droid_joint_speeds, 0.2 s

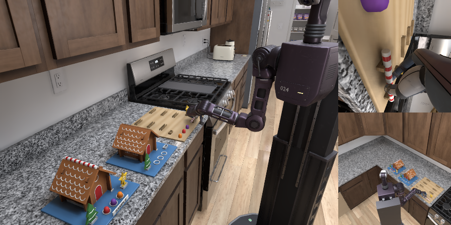R joints -2 -4 62 106 -41 -60 -12, 136 -543 941, -64 -37 -67, 50 -87 0, 2, tips 13 27 105, 14 49 106, 5 36 62, -8 34 56, -18 33 50. Torso joints 844. Base. Camera 995 409 1544, -53 -75 -41, -81 58 -1

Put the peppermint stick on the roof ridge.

[0.00, 0.00, 0.00, 0.09, 0.04, -0.07, -0.07, 1.00, 0.005, 0.051, -0.017, 0.007, -0.043, -0.014, 0.000, -0.003, -0.014, 0.000, 0.000, -0.010, 0.000, 0.000, -0.008, 0.000, 0.000, 0.000, 0.00]
